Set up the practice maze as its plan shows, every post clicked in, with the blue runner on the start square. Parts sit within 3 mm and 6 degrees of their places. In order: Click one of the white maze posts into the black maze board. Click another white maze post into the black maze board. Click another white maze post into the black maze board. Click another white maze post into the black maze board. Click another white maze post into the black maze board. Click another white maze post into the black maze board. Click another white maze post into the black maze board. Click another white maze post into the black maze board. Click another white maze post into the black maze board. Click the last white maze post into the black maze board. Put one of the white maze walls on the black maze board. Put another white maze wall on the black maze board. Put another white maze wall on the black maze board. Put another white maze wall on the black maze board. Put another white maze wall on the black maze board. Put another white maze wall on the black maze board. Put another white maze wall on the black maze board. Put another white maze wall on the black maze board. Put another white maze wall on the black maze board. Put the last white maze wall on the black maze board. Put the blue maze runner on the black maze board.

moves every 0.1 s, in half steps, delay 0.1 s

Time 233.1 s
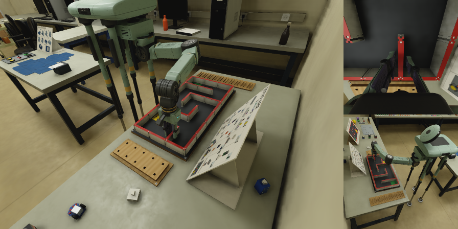C540 R494643383500600500582500443025e523577468

R495400497500504500540
R478394490500510500540
R456412480500524500540
R432446471501546498535
R420482465501560498500
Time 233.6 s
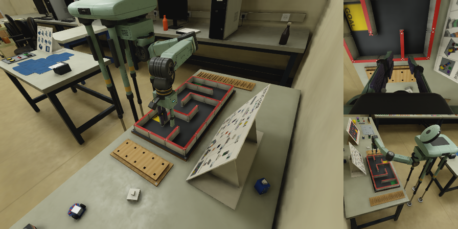C540 R489620381500600499577500436041e518567466

R413498461500566500500
R413500461500566500500
R413500461500568500500
R412500463500568500500
R416502463500566500500
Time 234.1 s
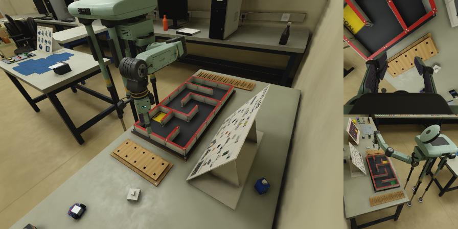C540 R467617371500600500529500404068e503568453

R418502464498564499500
R420500465497560501500
R432500472499552502500
R456500480500536500500
R473502487498522499500
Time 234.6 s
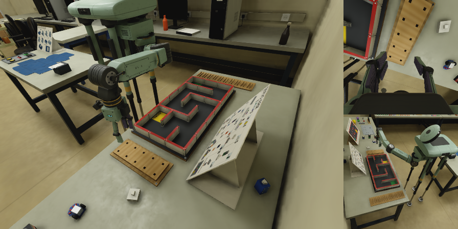C540 R446618362500600500474500403068e485571443

R489500495
hold
hold
hold
B500499500
